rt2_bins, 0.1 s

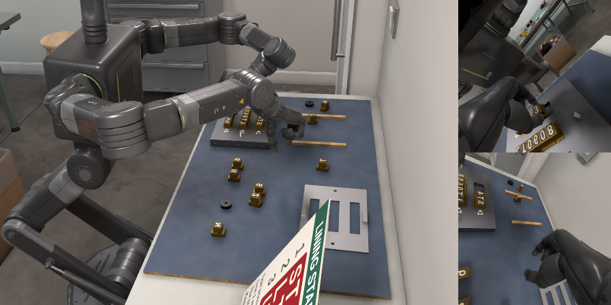R 545 -146 986, 0 0 -100, 65 76 0, 17, tips 15 24 125, 15 70 126, 6 43 74, -10 40 66, -21 39 59. L 370 125 941, -19 -16 -97, 98 -5 -19, 8, tips 16 -30 124, 16 -60 125, 7 -45 63, -10 -43 56, -22 -41 50. Base. Camera 639 -1217 1670, -18 82 -55, 98 18 -5

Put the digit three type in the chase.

0 128 128 128 128 128 128 210 128 128 128 128 128 128 128 128 128 128 128 128 128 128 128 128 128 127 128 120 128 255 128 128 128 128 128 128 128 128 128 128 128 128 128 128 128 128 128 128
